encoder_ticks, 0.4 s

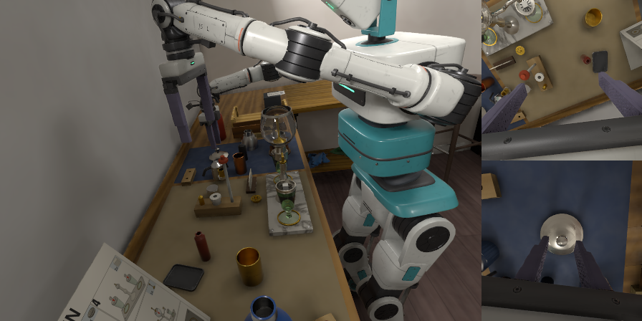R joints 83 48 -89 51 -91 84 -154, 572 -459 894, 0 0 -100, -39 -92 0, 46. L joints 115 2 -90 38 105 -110 -166, 563 76 1189, 0 1 -100, 41 91 1, 128. Torso joints 385. Base. Camera 477 752 1430, 0 -88 -47, -98 9 -16
2995,2590,1038,2631,1009,3004,301,46,3356,2072,1020,2480,3242,793,163,128,385,0,0,2048

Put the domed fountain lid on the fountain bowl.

2962,2578,1037,2608,1009,2971,292,32,3356,2072,1020,2480,3242,793,163,128,385,0,0,2048
